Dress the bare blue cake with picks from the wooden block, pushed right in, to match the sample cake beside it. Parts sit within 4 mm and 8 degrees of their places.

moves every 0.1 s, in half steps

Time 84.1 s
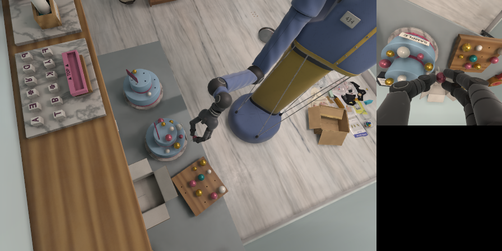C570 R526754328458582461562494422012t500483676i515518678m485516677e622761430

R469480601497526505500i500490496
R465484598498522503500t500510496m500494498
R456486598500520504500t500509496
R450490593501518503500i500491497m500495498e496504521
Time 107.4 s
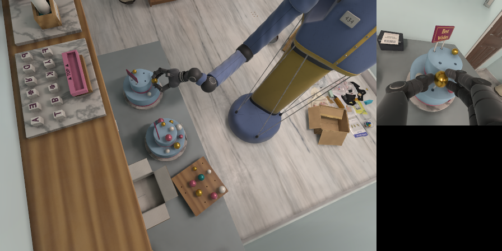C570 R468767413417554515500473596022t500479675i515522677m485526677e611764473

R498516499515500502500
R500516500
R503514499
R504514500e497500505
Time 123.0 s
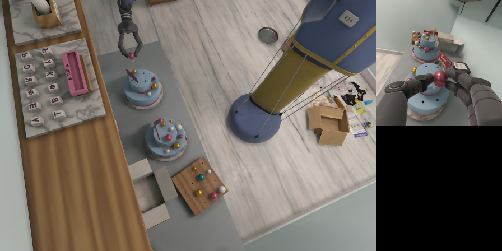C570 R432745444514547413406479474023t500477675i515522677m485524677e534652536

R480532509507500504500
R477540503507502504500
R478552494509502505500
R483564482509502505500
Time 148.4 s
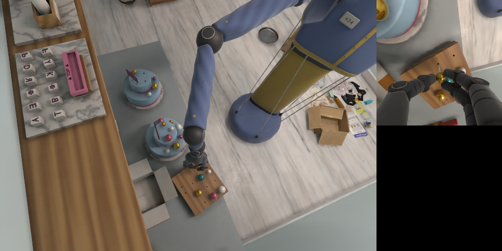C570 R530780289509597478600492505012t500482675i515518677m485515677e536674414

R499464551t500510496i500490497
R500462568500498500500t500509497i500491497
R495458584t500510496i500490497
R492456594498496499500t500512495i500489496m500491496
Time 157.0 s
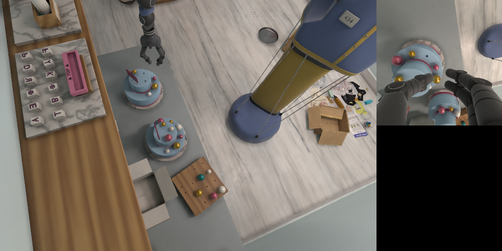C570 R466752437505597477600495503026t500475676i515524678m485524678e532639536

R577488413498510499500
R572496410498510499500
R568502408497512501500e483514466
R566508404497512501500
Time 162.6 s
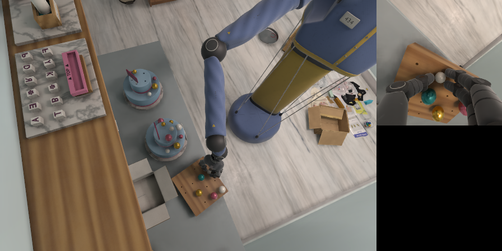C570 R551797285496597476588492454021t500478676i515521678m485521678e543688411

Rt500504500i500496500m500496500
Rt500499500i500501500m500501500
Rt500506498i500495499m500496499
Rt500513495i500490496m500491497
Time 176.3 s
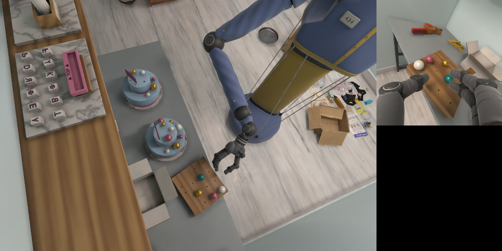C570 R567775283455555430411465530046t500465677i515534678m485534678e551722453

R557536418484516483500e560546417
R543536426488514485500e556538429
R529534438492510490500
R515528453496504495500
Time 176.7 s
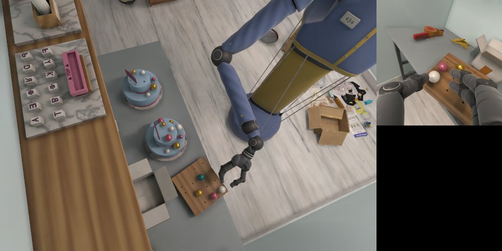C570 R575783268454555430411476540046t500465677i515534678m485534678e563730437

R506518471
hold
R503498499
hold
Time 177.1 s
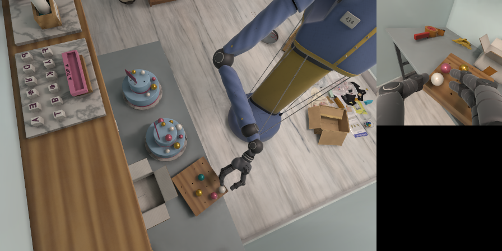C570 R575785265454555430411477540046t500465677i515534678m485534678e566732434

hold
R497512493
R493526489
R490534487e513506487
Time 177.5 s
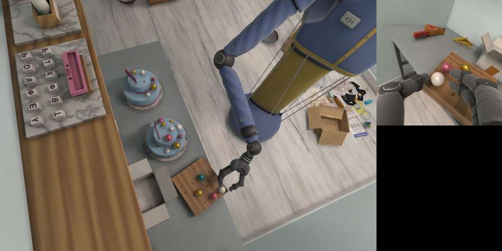C570 R574789264454555430411477540046t500465677i515534678m485534678e567732433

R491532485e511504486
R492528486e511504486
R496524491e511506490
R499514494e507504493
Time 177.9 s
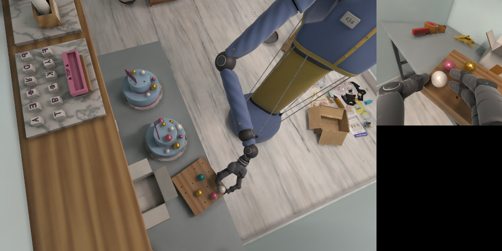C570 R572795261454555430411477540046t500465677i515534678m485534678e569733430

R499508497
hold
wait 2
Rt500505500i500495500m500496501
hold
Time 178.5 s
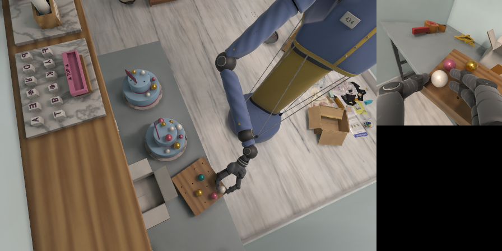C570 R571796261454555430411477540044t500466677i515533678m485534678e569733430

Rt500505500i500495500m500496500
Rt500505500i500495500m500494500
Rt500505500i500495500m500494500
Rt500505500i500495500m500495500
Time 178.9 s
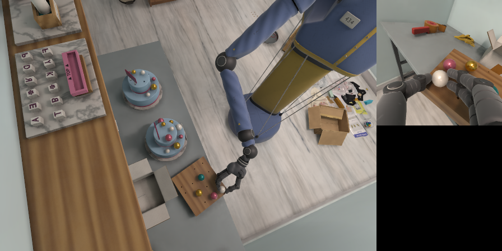C570 R571796261454555430411477540033t500472677i515527678m485528678e569733430

Rt500501500i500499500m500499500
Rt500513495i500491497m500490497
Rt500525489i500482493m500480493
Rt500533484i500475490m500473489
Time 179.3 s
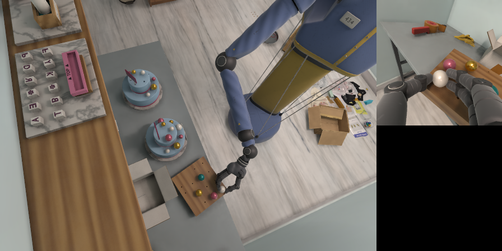C570 R571796261454555430411477540028t500475676i515524678m485527678e569733430

R503486499
R503466499t500530486i500476491m500473490
R503446502e488490504
R503432502m500474490e483486504
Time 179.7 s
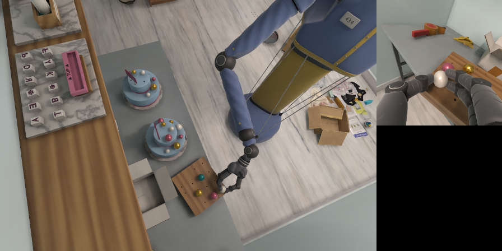C570 R571790261454555430411477540023t500478675i515522677m485525678e568732430

R503430507500502500500e484488507
R501434517502504501500e484490511
R495440535504504500500e481490523
R483438555506506501500e474490538
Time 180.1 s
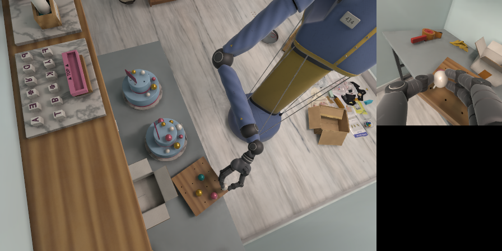C570 R571778263453555431412476541023t500478675i515521677m485525678e564729433

R469440573510508504500e473492552
R461446582511510502500e475494560
R455450585511510502500
R451456587511508502500
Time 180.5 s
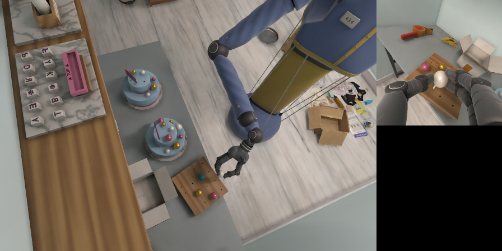C570 R564767279449559437415473544023t500478675i515521677m485525678e558727446

R449460591512508503500
R452466593511508502500
R452468593510508504500e503512575
R453472596510508504500e509516576
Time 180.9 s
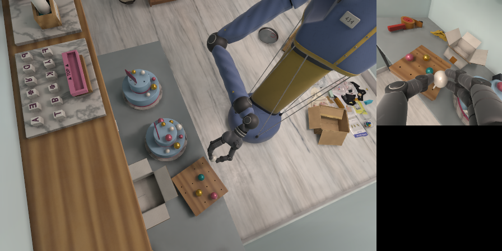C570 R552758300444563445418468547023t500478675i515521677m485525678e558730462

R452474597511508502500e522524579
R455480599509506501500e538536580
R455480599508506502500e542536580
R456486602506506501500e552538579
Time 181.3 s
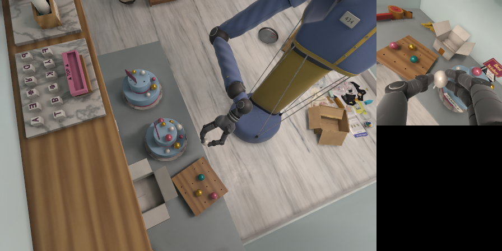C570 R542754318442565451419465548023t500478675i515521677m485525678e564737479

R457488600506506501500e557536575
R457490600506504501500e564536572
R458490599e574540567
R455490599e582544557
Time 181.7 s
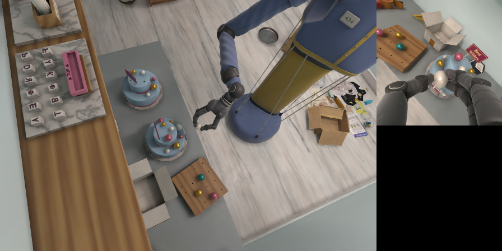C570 R531751342441567455421463548023t500478675i515521677m485525678e579746494

R453490600502504501500e596548543
R451490599e602550525
R452490597e602548506
R448490600499500502500e593542489
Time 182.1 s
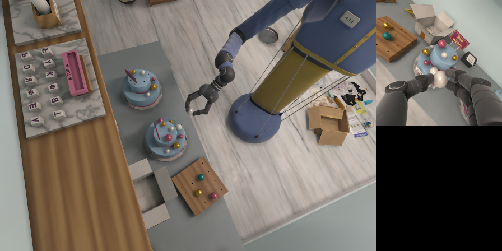C570 R520750363441567455421462549023t500478675i515521677m485525678e603758499

R446490599t500528487i500479492m500473489e576532479
R446490599497500501500e546518486
R446492599496498500500e514504508
R445494598496498500500e492492533
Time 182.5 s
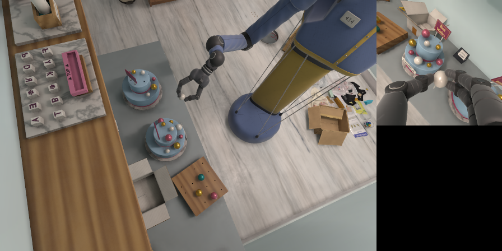C570 R508748383441565452420464548023t500478675i515521677m485525678e614763498

R441494595496496500500e483482551
R439494592494496499500e482480557
R438498589493496500500e485478559
R437502588491496499500e488480554
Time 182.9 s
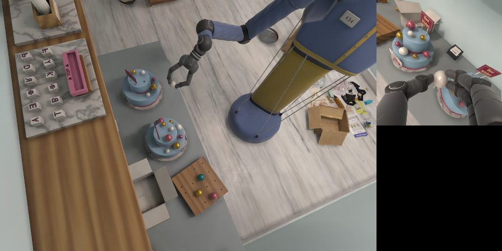C570 R494748403443563447419466547023t500478675i515521677m485525678e611759509

R435508587491494499500e488480547
R432512585491494499500e486482538
R426518582491492499500
R426524579489492498500
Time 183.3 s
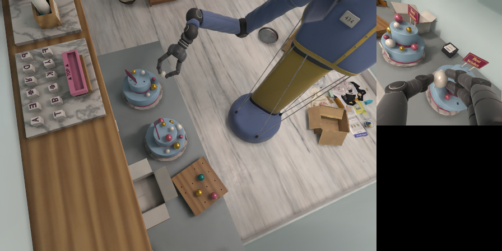C570 R479751420447560440416471545023t500478675i515521677m485525678e608755518

R426530574489492498500
R427534573489492498500
R434534565491492499500
R444534557493494500500
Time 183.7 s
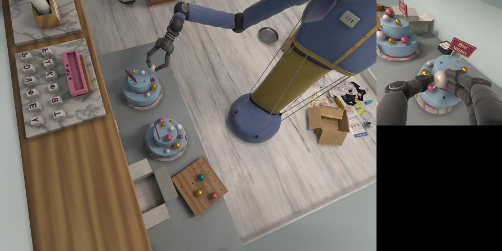C570 R463759435453556432412476541023t500478675i515521677m485525678e601750523

R457530544496496500500
R469524531
R481514519
hold
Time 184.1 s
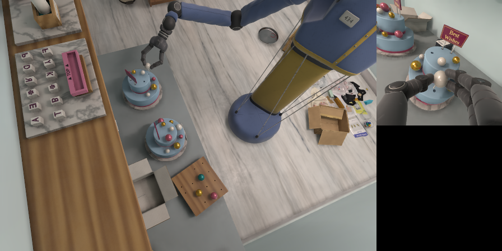C570 R456765441455554430411477540023t500478675i515521677m485525678e597747524

hold
R504496500
hold
R503502499501500503500
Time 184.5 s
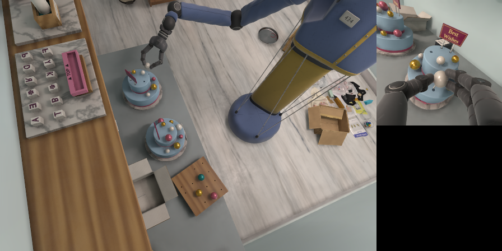C570 R455765442454555430411477540023t500478675i515521677m485525678e597747524

R499508497503500507500
R500514496504500509500
R499514494503500511500
R502514497504500509500t500527488m500473488
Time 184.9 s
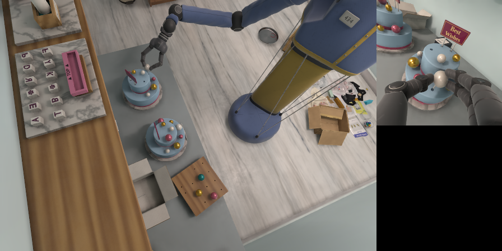C570 R454768441451553431413471539023t500478675i515521677m485525678e600749523

R501512498
R503512499e500504488
R503512499
R503514499
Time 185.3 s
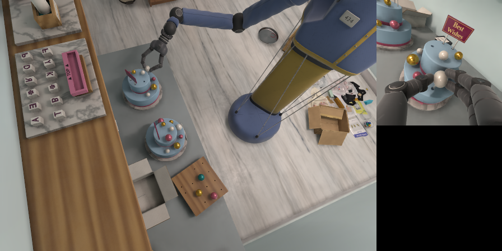C570 R454772441450553432413469539023t500477675i515521677m485524677e601751522

R503514499
R504518500
R504532500
R502544501
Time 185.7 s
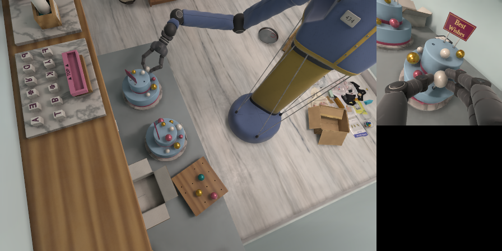C570 R454774441450552431414468539022t500478675i515521677m485524677e602751521

R502550501
R502548501
R502542501t500529486i500478491m500476491
R502532501
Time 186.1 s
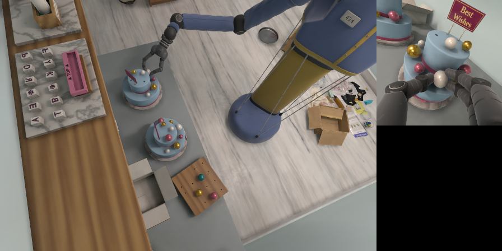C570 R454782441450552431414469539022t500478675i515521677m485524677e604752520

hold
R503508499
R503498499
R502494501
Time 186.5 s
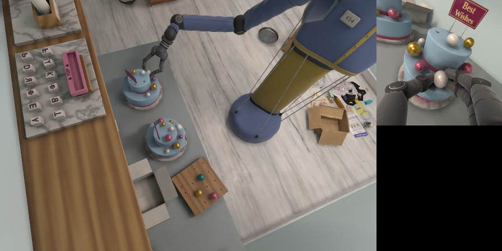C570 R454783441450553431413469539022t500478675i515521677m485524677e604752520

R502494501
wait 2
Rt500515494i500489496m500487496
Rt500500499i500499500m500499500
Rt500499500i500501500m500501500
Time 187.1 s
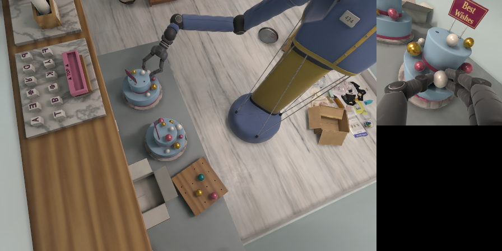C570 R454783441450553432413469539024t500476675i515522677m485525678e604752520

Rt500498500i500502500m500502500
R503496499t500498500i500504500m500503500
Rt500493500i500509500m500507499
Rt500491501i500510501m500508500
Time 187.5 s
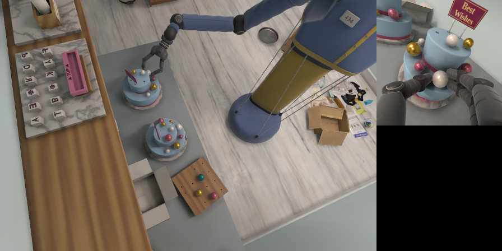C570 R454782441450553432413469539034t500472675i515527677m485530678e604752520

Rt500490501m500505500
Rt500491502i500503501m500501501
Rt500491502
Rt500492502m500499500
Rt500492502
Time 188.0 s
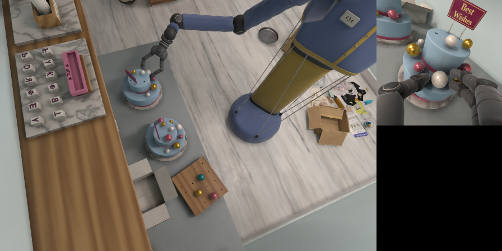C570 R454782441450553432413469539045t500466676i515534678m485534678e604752520

R508490502
R513476510t500492502
R518460509
R524450499500500500500t500503499
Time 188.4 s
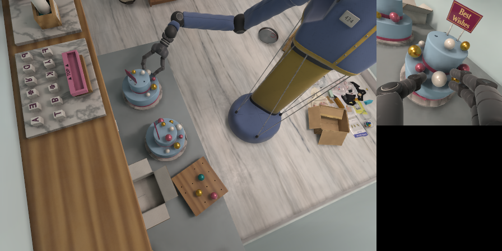C570 R456778442450553432413469539052t500459678i515534678m485533678e605752522

R535446481t500506499
R547442466501500498500
R558438451502500497500
R567438440500500496500
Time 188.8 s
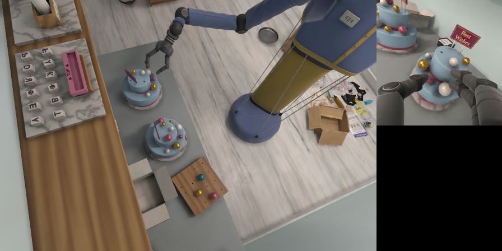C570 R463768437450554432413470540047t500464677i515534678m485533678e608753523

R573442435500500496500
R572446432500500496500e507512481
R572452425500498496500e503510476
R569462418500498496500e498510473
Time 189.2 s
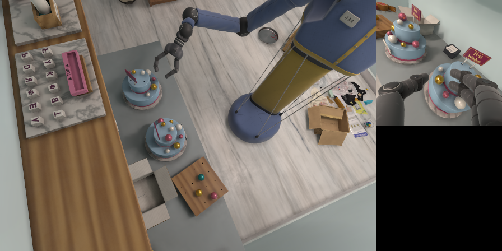C570 R478757424451556433413472540047t500464677i515534678m485533678e611756519

R563470412500498496500e494510468
R559476407500498496500e492512460
R552482403500498496500
R549492401
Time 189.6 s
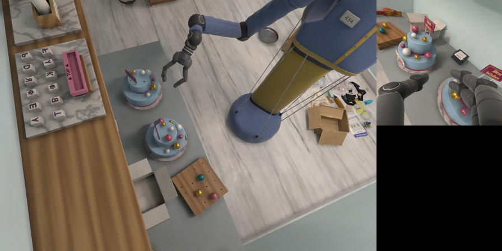C570 R492751402454559434412475539047t500464677i515534678m485533678e610758511

R544498398499498497500
R539502398499498497500
R539504395499498497500
R539508395501498498500
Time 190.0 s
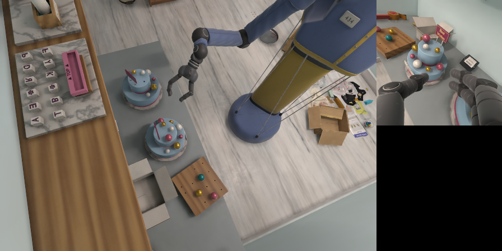C570 R501752380456560433411476538047t500464677i515534678m485533678e610761498

R539508398501496498500
R541508399
R543508400498496499500
R546508399
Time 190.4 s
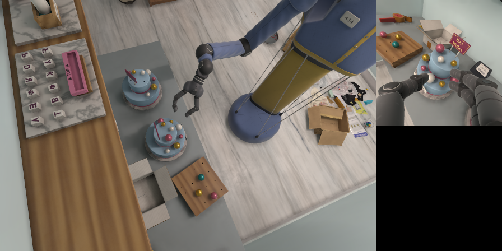C570 R508754361458561433410477537047t500464677i515534678m485533678e612764483

R546508402498496499500
R551510402498496499500
R554508401497496501500
R556508405497496501500
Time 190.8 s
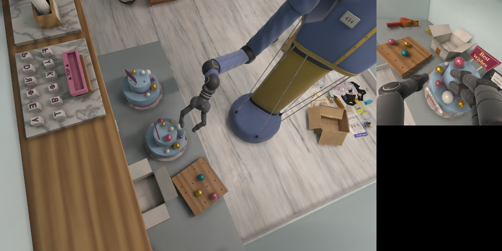C570 R519757337460561431408478534047t500464677i515534678m485533678e617766471

R558512406497496501500
R556514405497496501500
R556516405497494501500e503498469
R554520404499494502500e495496474
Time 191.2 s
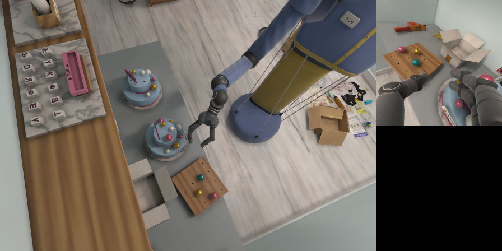C570 R529760319462560429407479531047t500464677i515534678m485533678e620767463

R552522408498494503500e493496472
R553524406496494502500e497498467
R552526408496494502500e496496465
R550530407496494502500e496494460
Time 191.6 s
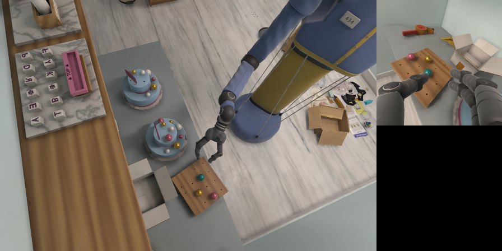C570 R541765299465559427406478527047t500464677i515534678m485533678e619766456

R549532408496494502500e497492456
R549534408496494502500e499492452
R548536407496494502500e499492448
R546540411496494502500e500490446
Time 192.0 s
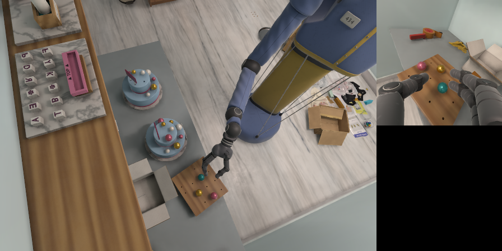C570 R551773279467557425406478524047t500464677i515534678m485533678e619764446

R541538417496494502500e502490447
R535536428496496502500e503488453
R527532444
R521526459497498501500
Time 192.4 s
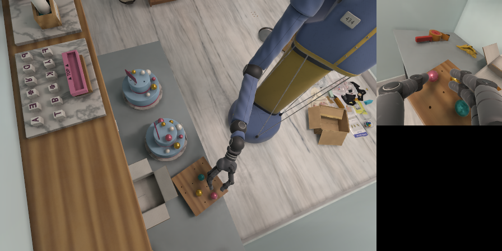C570 R559782261469555422405477521047t500464677i515534678m485533678e620762436

R514514473
hold
hold
hold
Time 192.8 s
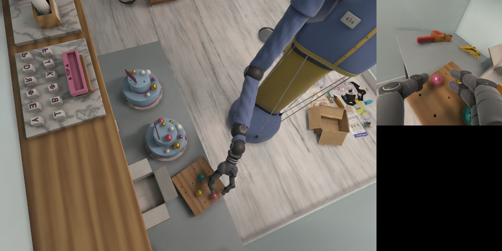C570 R561784258470554422405477521047t500464677i515534678m485533678e621762433

hold
R499514494
R496530488
R496538483
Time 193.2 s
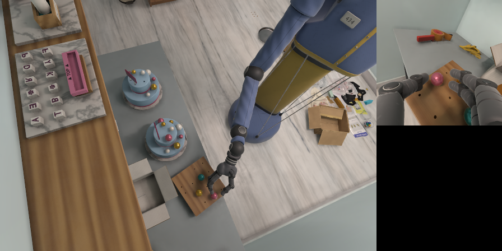C570 R560787257470554422405477521047t500464677i515534678m485533678e621761432

R497536482
R498530485
R497520489
R498512492
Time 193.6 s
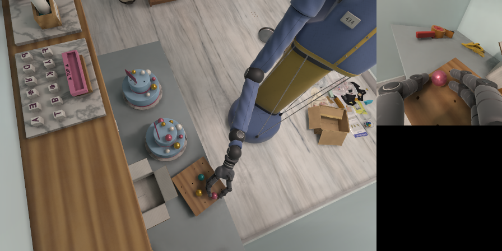C570 R559795253470554422405477521047t500464677i515534678m485533678e621760429

R500506496e489494491
hold
hold
hold
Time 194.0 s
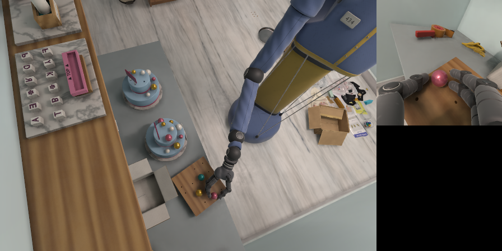C570 R559796252470554422405477521047t500464677i515534678m485533678e620760428

Rt500505500i500495500m500496500
R503498499t500506500m500495500
Rt500506500i500495500m500495500
Rt500506500i500495500m500495500
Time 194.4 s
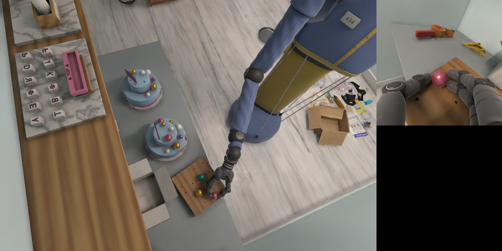C570 R559796252470554422405477521035t500471677i515529678m485529678e620760428

Rt500506500i500495500m500495500
Rt500501500i500495500m500500501
Rt500507498i500495499m500496499
Rt500519492i500486495m500485495
